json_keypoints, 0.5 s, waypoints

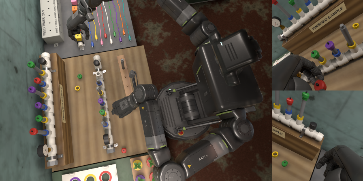R 633 -339 211, 0 25 -97, 100 -1 0, 25, tips 16 19 124, 15 75 125, 6 44 74, -10 41 66, -21 39 59. L 496 26 131, 0 0 -100, -99 -16 0, 16, tips 16 -33 123, 25 -63 125, 4 -64 125, -9 -41 57, -21 -40 52. Base. Camera 464 193 991, -6 -27 -96, -98 19 0
{"right": {"points": [633.6, -368.4, 327.4, 610.6, -338.7, 211.1, 656.0, -339.0, 211.0], "thumb": [15.6, 18.8, 124.3], "index": [15.3, 74.9, 125.0], "middle": [6.1, 43.5, 73.7], "ring": [-9.6, 40.5, 66.1], "little": [-21.0, 39.2, 59.4]}, "left": {"points": [496.7, 25.1, 251.0, 478.6, 22.7, 131.1, 513.8, 28.4, 131.0], "thumb": [15.6, -32.6, 123.5], "index": [24.7, -62.9, 125.0], "middle": [3.9, -63.8, 124.7], "ring": [-9.5, -41.3, 57.4], "little": [-21.4, -40.5, 52.5]}, "base": [0.0, 0.0, 0.000]}

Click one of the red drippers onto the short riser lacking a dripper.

{"right": {"points": [633.9, -368.3, 327.5, 611.0, -338.6, 211.3, 656.4, -338.9, 211.1], "thumb": [15.7, 18.7, 124.3], "middle": [6.1, 43.5, 73.9], "ring": [-9.7, 40.7, 66.1], "little": [-20.9, 38.7, 59.2]}, "left": {"points": [552.3, -70.5, 309.9, 542.3, -71.3, 189.9, 563.1, -69.9, 189.9], "thumb": [19.5, -64.1, 109.0], "index": [20.7, -46.0, 118.2], "middle": [4.8, -47.2, 116.9], "ring": [-10.5, -42.2, 55.7], "little": [-21.4, -41.4, 50.7]}, "base": [0.2, 0.0, 0.000]}
